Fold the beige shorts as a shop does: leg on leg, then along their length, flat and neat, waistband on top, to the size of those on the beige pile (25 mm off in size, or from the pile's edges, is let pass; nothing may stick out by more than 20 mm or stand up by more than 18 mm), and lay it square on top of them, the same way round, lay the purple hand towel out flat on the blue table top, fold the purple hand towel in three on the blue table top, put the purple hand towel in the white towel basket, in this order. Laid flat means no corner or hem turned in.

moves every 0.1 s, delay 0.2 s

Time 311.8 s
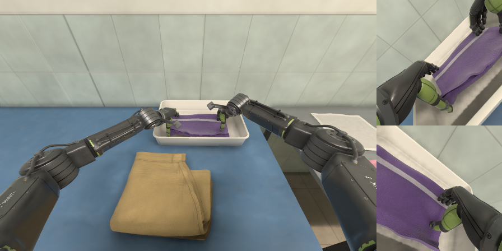C542 R538628396494600502500498600061t515509624i521585625m504585625r487585622l472587609e580571304 L478625390510596528467529410096t516513623i521394624m504394626r487393622l472399604e411584299 E500542

L494499498
L496499498
hold
hold
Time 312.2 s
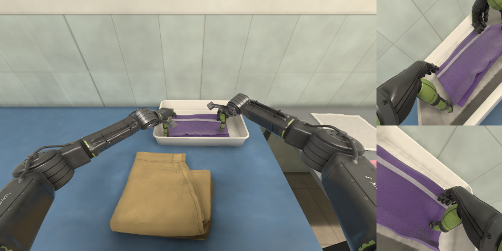C542 R538628396494600502500498600061t515509624i521585625m504585625r487585622l472587609e580571304 L475625390510596528467529410096t516513623i521394624m504394626r487393622l472399604e409584299 E500542

hold
hold
hold
hold
hold
hold
hold
hold
hold
hold
hold
hold
hold
L500498499
hold
hold
L500499499
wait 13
R500496499t500492500i500508500m500508500r500508500l500505499 L500496499
R500493499t500480499i500520499m500520500r500516500l500514495 L500492499e500493503
R500486499t500480499i500519499m500520500r500520500l500514495 L500485499
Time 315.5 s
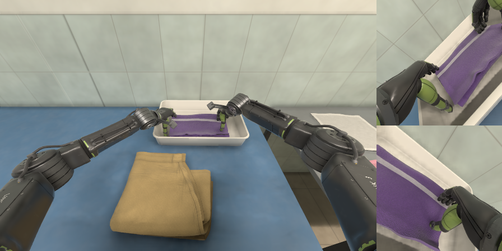C542 R538628396494600502500498600064t515508624i521586625m504586625r487587622l472588609e580571304 L475625390510596528467529410096t516513623i521394624m504394626r487393622l472399604e409584299 E500542

R500480498l500510495 L500479499
R500474498i500503499l500505497 L500473498
R500469499e501483503 L500467498
R501466498 L500465497
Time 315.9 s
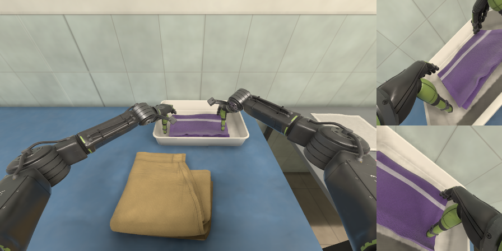C542 R538620396494600502500498600096t515488623i521605624m504606625r487607622l473601604e582568304 L475617390510596528467529410096t516513623i521394624m504394626r487393622l472399604e407579300 E500542

R501466497 L499465496
R501467495 L498467494499499500500
R501469493 L497471492499497500500
R502471490501500499500 L495473488498496501500e494485500
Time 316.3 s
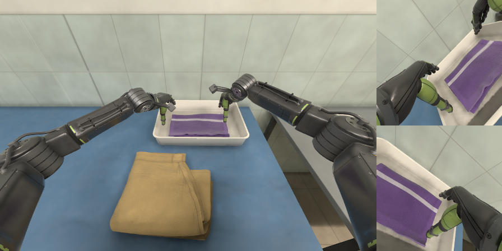C542 R539606395494600502500498600096t515488623i521602625m504606625r487607622l473601604e584561305 L475602388510596527467529410096t516513623i521394624m504394626r487393622l472399604e405573301 E500542

R503474486502500499500 L493476484497495501500
R504475481503500499500 L490477481498495501500
R505477476503500500500 L488479479498495500500
R505479472502500500500e521490487 L487481477497494500500e494496497
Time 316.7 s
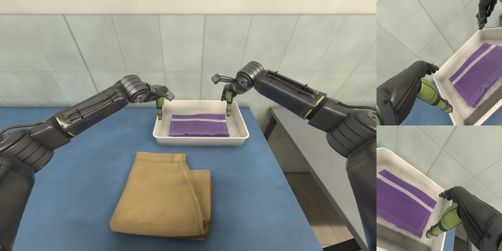C542 R540594389496600505500495600096t515488623i521602625m504606625r487607622l473601604e590556302 L472592382507597525474526407096t516513623i521394624m504394626r487393622l472399604e401567300 E500542

R506481471502500499500 L487483476497495501500e487490493
R506482471502500499500 L486485477497495501500
R506485470502500500500 L486487477498495501500
R505486471502500500500 L487488476498495500500
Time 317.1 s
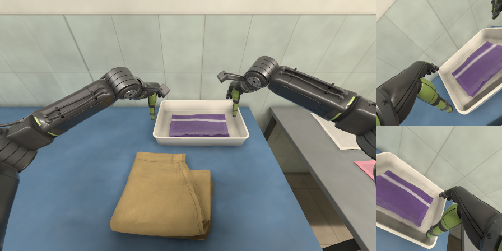C542 R542586378497600509500491600096t515488623i521602625m504606625r487607622l473601604e599553296 L465585372504598522482522404096t516513623i521394624m504394626r487393622l472399604e395563297 E500542

R505488472502500499500 L487489476498495500500
R506489472502500499500 L486489476499496500500
R506490471501500499500 L485490476499496500500
R506490470501500499500e515494484 L485491475499496500500
